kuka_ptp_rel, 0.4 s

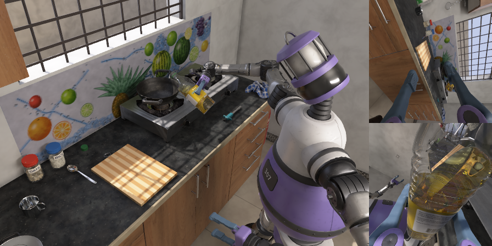R joints 111 106 -118 81 -22 79 -33, 377 -557 232, 51 80 -31, 26 -49 -83, 75. L joints -10 74 -18 136 -139 4 -72, 412 196 193, 66 -73 -18, 12 -13 98, 60. Torso joints 281. Camera 580 786 1049, -9 -80 -59, -99 11 0

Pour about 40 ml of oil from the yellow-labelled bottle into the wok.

R: PTP_REL {A1 -1.37, A2 -6.77, A3 -0.03, A4 -6.21, A5 5.55, A6 2.19, A7 10.57}
R: GRIP(70.1)
L: PTP_REL {A1 -0.19, A2 0.01, A3 0.18, A4 0.05, A5 -0.03, A6 -0.02, A7 0.01}
